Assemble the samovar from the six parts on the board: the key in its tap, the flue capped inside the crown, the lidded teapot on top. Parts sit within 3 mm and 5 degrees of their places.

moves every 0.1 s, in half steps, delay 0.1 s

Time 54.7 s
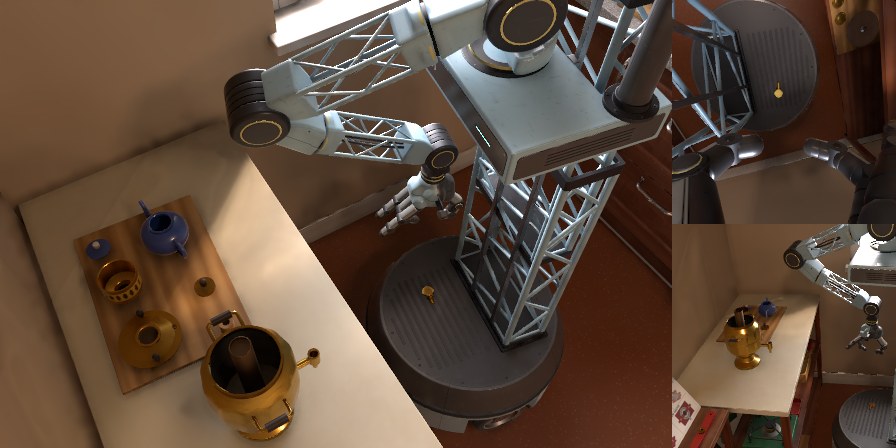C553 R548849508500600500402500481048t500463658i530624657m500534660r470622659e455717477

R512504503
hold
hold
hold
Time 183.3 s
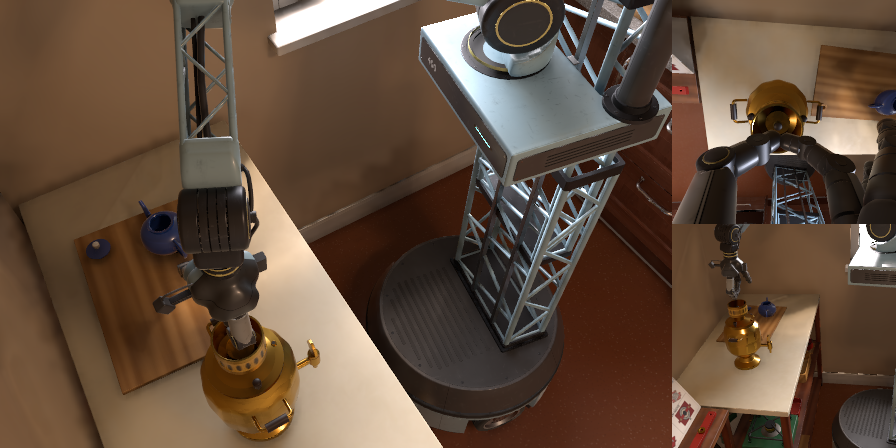C553 R450729373488599501452493587000t500484672i530620661m500505671r470620661e459612477

R431500570497508512500r500502498
R424512575496508514500
R424518575494510513500
R426524575494510513500
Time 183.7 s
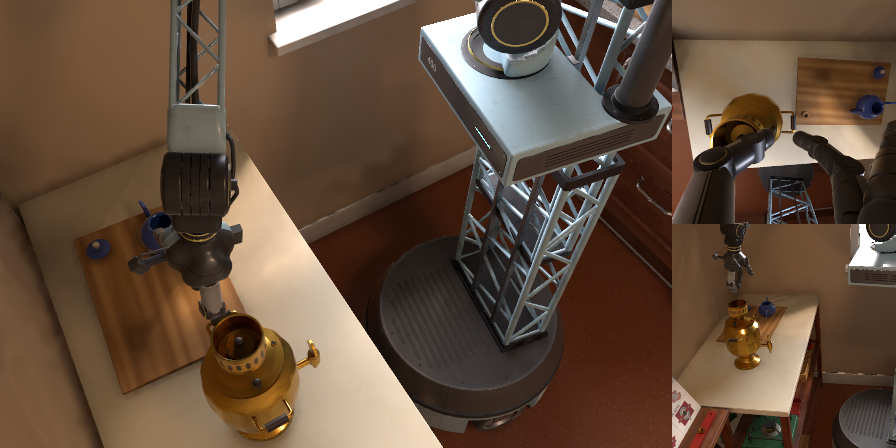C553 R436728386480598500457492590024t500475676i530625657m500522678r470624657e461608489

R426528575496510514500e501502553
R428534574496510514500e498510546
R431540572496510516500e497512542
R431546570496510516500
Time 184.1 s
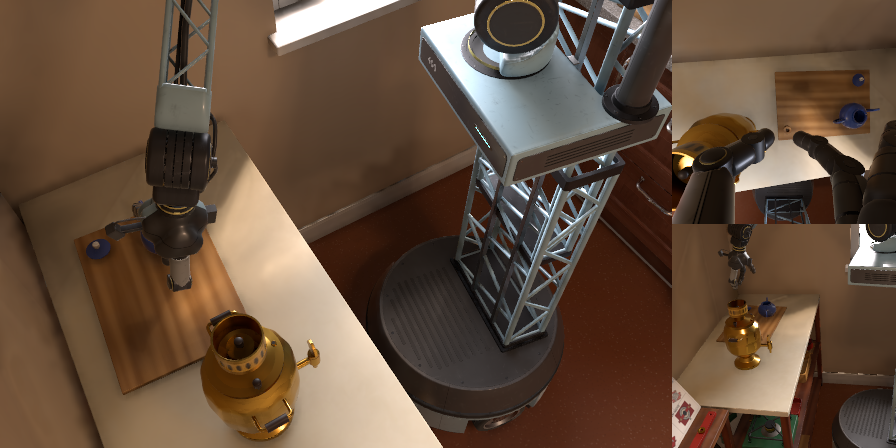C553 R420734402471596498465491593024t500475676i530625657m500522678r470624657e461609500

R433552568496510514500
R435558564494510513500
R438562563494510515500e488536533
R440564561496510516500e484546530
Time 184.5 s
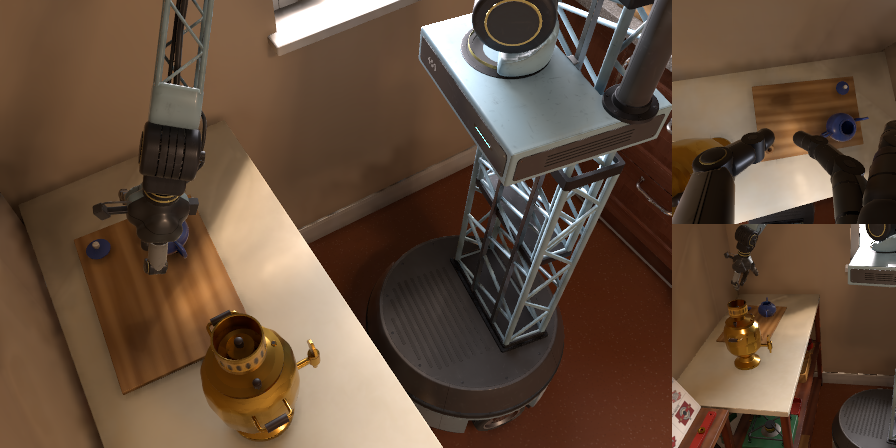C553 R405745417462592497472491596024t500475676i530625657m500522678r470624657e460613508

R440566561496508514500e482554530
R438568561496508514500e484556532
R440568561496510514500e484560532
R440566561496510516500
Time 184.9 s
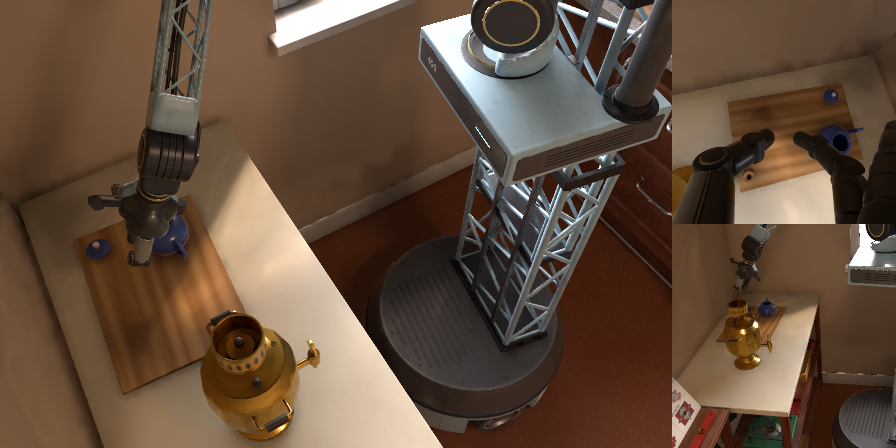C553 R391759430453588497479492597024t500475676i530625657m500522678r470624657e456624514

R438566559494510515500
R438568559494510515500
R440568561496510514500e491580541
R440568561496508514500e493586541
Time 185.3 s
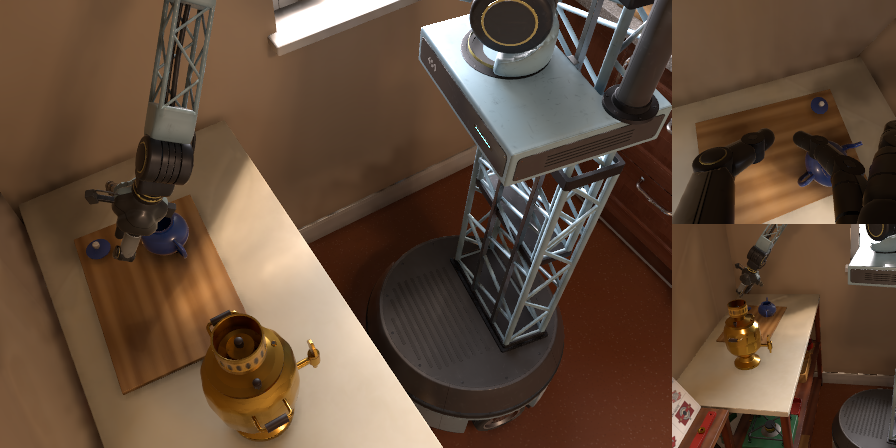C553 R378773443445583498487494599024t500475676i530625657m500522678r470624657e453637521

R438568561496508516500e496582536
R438566561494510515500e498582532
R440566557494510515500e500586530
R445562554496508514500e504584531
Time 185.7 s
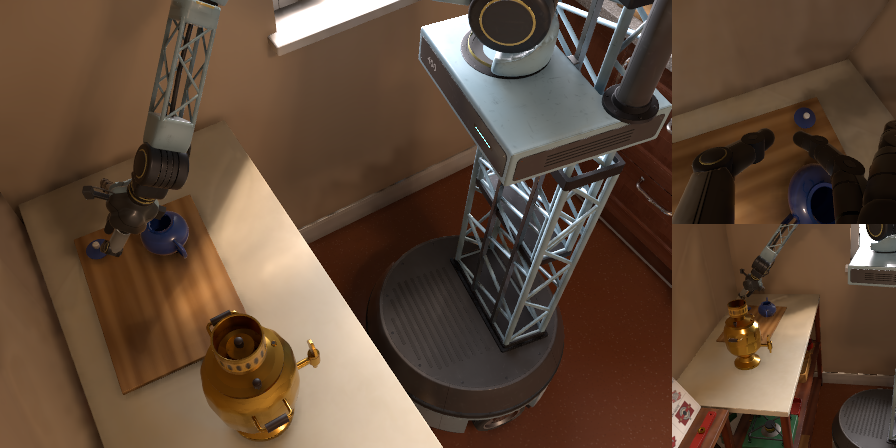C553 R365787456438578499494496600024t500475676i530625657m500522678r470624657e452654528

R452554548497508512500
R463540536497506510500
R475526521499504508500
R487512510
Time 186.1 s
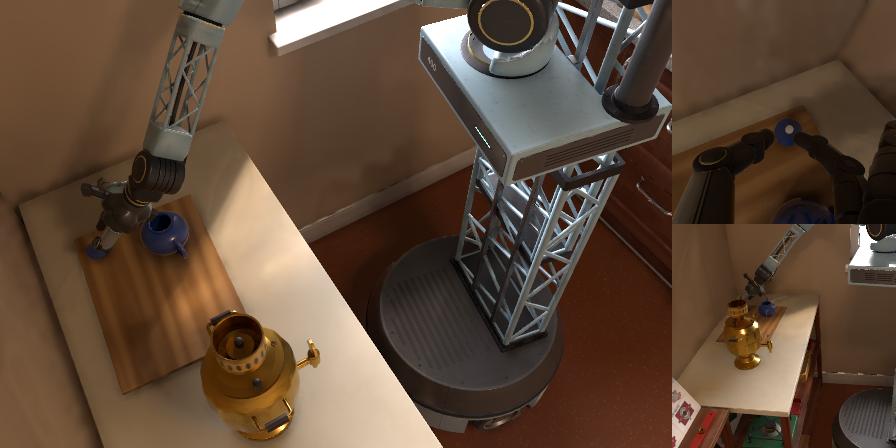C553 R354798466432573501499498600024t500475676i530625657m500522678r470624657e453669533

hold
hold
hold
hold
R492516503t500498500m500502500
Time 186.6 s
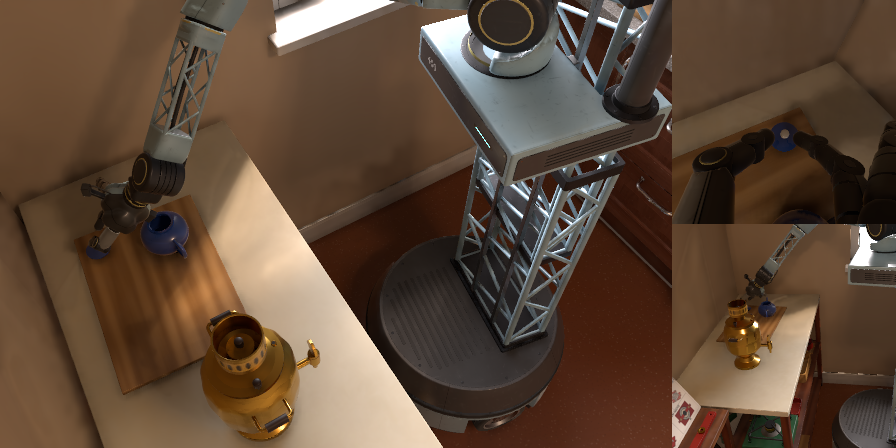C553 R353800468431572502500498600024t500475676i530625657m500522678r470624657e453671533

R483532506t500495500m500505500
R481542506
R483540504
R488536502
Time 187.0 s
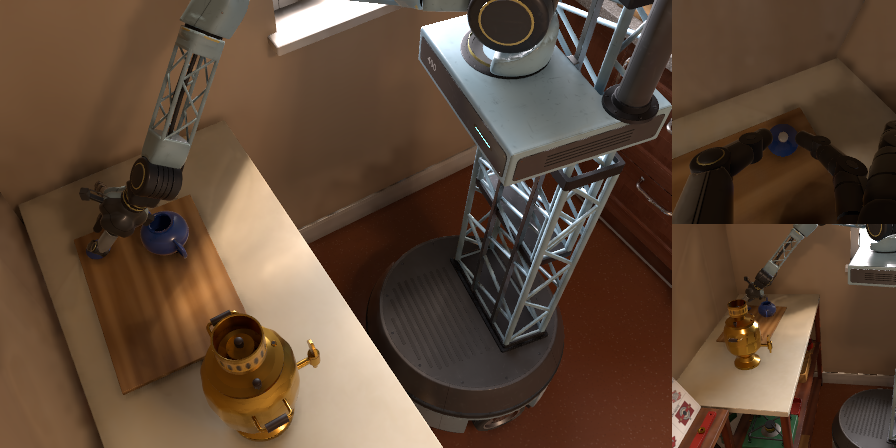C553 R350805469431572502500498600031t500472676i530625657m500526678r470624657e452676531

R492530503
R498518502
hold
hold
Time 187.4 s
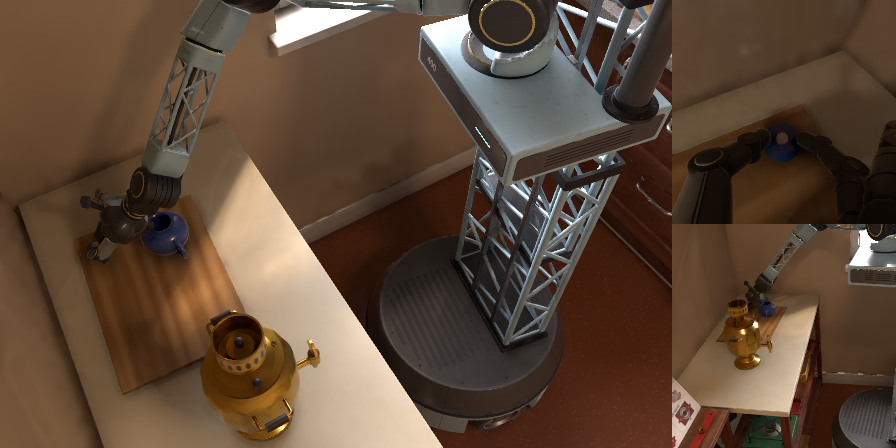C553 R348812469431572502500498600034t500470676i530625657m500527678r470624657e452682529

R500500498
hold
hold
Rt500508500m500493499
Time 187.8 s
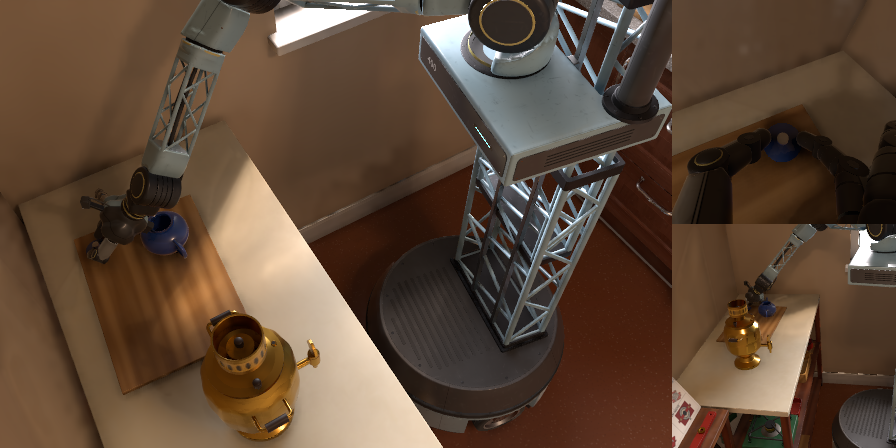C553 R348812469430572502500498600034t500470676i530625657m500527678r470624657e452682529

Rm500492498
Rt500508500m500492498
Rt500506500m500492498
Rm500493499
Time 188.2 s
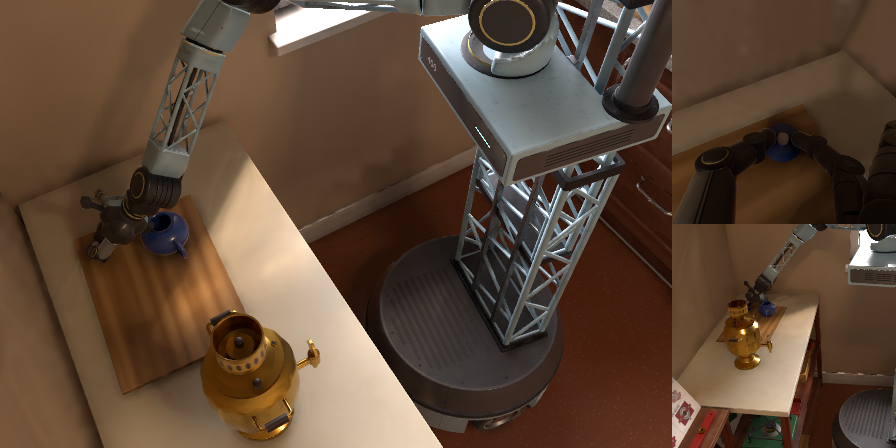C553 R348812469430572502500498600018t500478676i530625657m500519676r470624657e452682529

Rm500493499
Rt500502500m500493498
Rt500503500m500493498
Rt500505499
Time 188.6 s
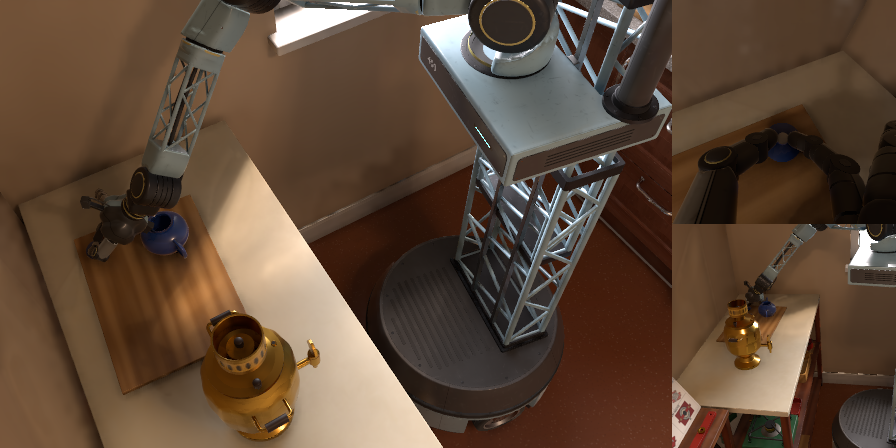C553 R348811469430572502500498600011t500480676i530625657m500514676r470624657e452682529

Rt500506498
Rt500507498
Rt500508497
R500498500
R502482502
